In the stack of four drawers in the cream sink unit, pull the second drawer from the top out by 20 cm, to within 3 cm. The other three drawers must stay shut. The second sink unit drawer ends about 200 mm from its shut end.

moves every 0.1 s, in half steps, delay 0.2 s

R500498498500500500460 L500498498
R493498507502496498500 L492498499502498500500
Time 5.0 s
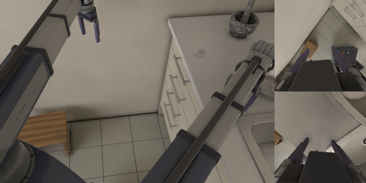C551 R597670378500600500580500440080e581607358 L453670470500600500580500440080e449607445

R483498522507492493500 L476498501504496501500
R468496540512486488500 L457498502508494499500
R458494553517480482500 L443496502512492500500
R453490562515476476500 L433496503514488500500
R450486566512476471500 L429494502514488502500
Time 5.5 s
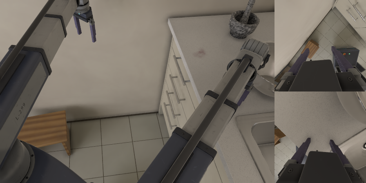C551 R592669384506600506584498447064e576607359 L447670470500600504582502443080e445607443

R448484569508476469500 L427494504514488502500
R448480566502478468500 L427494504516488500500
R448478566499480465500 L427492504516488500500
R448474566497480465500 L427492504514488502500
R450470566495482465500 L427490504514488502500
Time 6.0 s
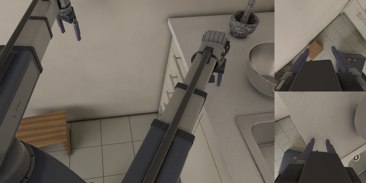C551 R578665403532593516591475466040e547607370 L427669471499598518588510454080e427607435

R451466564493484465500 L427490504516488500500
R449462564491486464500 L427488504516488500500
R449458564489486464500 L427488504514488502500
R448456566487488464500 L427488504514488502500
R449452564487488464500 L427486502516488502500
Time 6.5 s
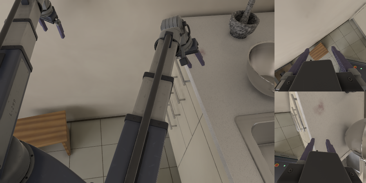C551 R566658419556581517583447481040e528607382 L409667473496595529592515465080e416607430

R449448564487490464500 L429486502516488502500
R449444564485490464500 L433486503514488502500
R449442564485492464500 L441486502512490500500
R451442560485492466500 L453488502510492499500
R459448549488494470500 L472490500506494501500
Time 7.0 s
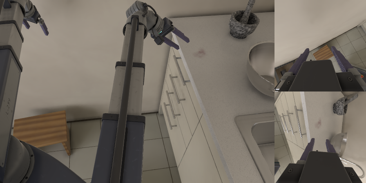C551 R552646436578561514562422497040e504607400 L391664474491591540595520477080e403607424

R468456540491494477500 L490494499
R481470524494496485500
hold
R500494500
hold
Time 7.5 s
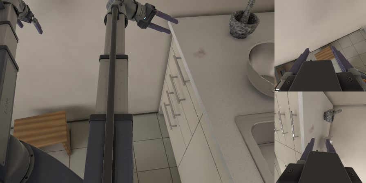C551 R543635446588545513544411507040e489607413 L385663474490590543596520481080e398607422

hold
hold
hold
R505498497
L502496498
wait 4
R502502498 L500502498
R502510498e500512500 L500508498e500512498
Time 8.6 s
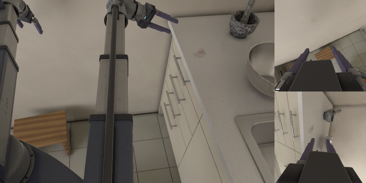C551 R543635446588545513544411507040e489607413 L385663474490590543596520481080e398607422

R502518498e500520500 L502516498e500520498
R500524498e498528500 L502524498e500528498
R500532498e498536500 L502532498e500536498
R500538498e500540500 L500538498e500540500
R502544498e500544500 L500544498e498544502
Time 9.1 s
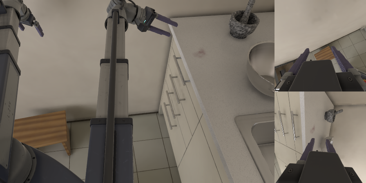C551 R543640446588545513544411507040e489611413 L386668474490590543596520480080e398611422

R502550498e502546500 L500548498e497546504
R502554498e504546501 L502554498e497546508
R500554498e502546500 L502554498e499546508
R500552498e502546500 L502552500e499546504
R500550498e500546500 L500552500e498546502
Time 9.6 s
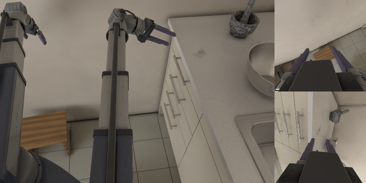C551 R543653446588546513546411507040e489622413 L386680474490590542596520480080e398622423

R502548498e500546500 L500550498e498546500
R502550498e500546500 L500554498e498546500
R502548498e500546500 L500552498e500546502
R500548498e500546500 L500552498e500546502
R500548498e500546500 L502550498e500546500
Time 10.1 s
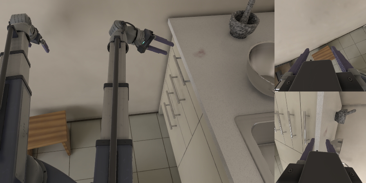C551 R543667446588546513546411507040e490637413 L385694474490590542596520480080e398637423

R500550498e500546500 L502552498e500546500
R502550498e500546500 L502552500e500546502
R502550498e500546500 L500554500e498546502
R502546498e500546500 L500550498e500546500
R500548498e500546500 L500550498e500546498
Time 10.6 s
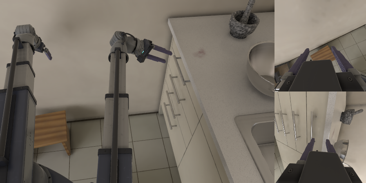C551 R543679446588547513546411507040e490650413 L386707474490590541596520480080e398650423

R500550498e500546502 L500552498e500546500
R500550500e500546502 L500552498e500546502
R500550500e500546502 L502554498e500546502
R500546498e500546500 L502550500e500546500
R502548498e500546500 L502550500e500546500
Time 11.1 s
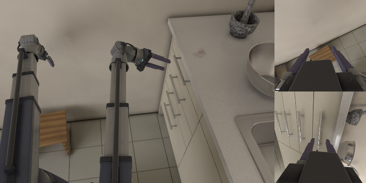C551 R543690446588546513546411507040e489660413 L385718474490590542596520480080e398660423

R502548498e500546500 L500550498e500546500
R502552498e502546500 L500554498e498546502
R500550498e500546500 L500552498e498546502
R500548498e500546500 L500552500e500546500
R500550500e500546502 L500552498e500546500
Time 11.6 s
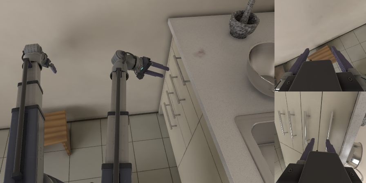C551 R543703446588547513546411507040e489672413 L385730474490590542596520480080e398672423

R500550500e500546502 L500552498e500546502
R502550498e500546500 L502552498e500546502
R502548498e500546500 L502552500e500546500
R502548498e500546500 L502552500e500546500
R500548498e498546500 L500550498e500546500
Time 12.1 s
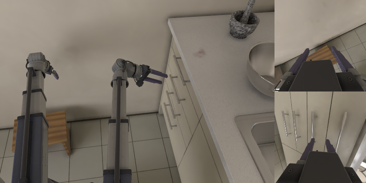C551 R543717446588546513546411507040e490687413 L386744474490590542596520480080e398687423

R500548498e498546500 L500550498e500546498
R500546500e498546502 L500550498e500546500
R500544500e498546502 L500546500e500546498
R500540498e498546500 L500542500e501546494
R500532498e498540500 L500534498e501540494
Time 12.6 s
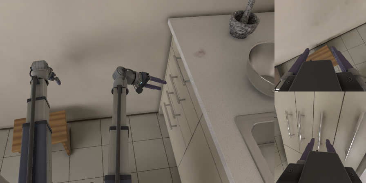C551 R543727446588546513545411507040e489697413 L386755474490590542596520480080e398697423

R500524498e498528500 L500524498e501528496
R500514500e500518502 L500514498e500518498
R502508500e500512500 L502508500e500512500
R502502498
hold
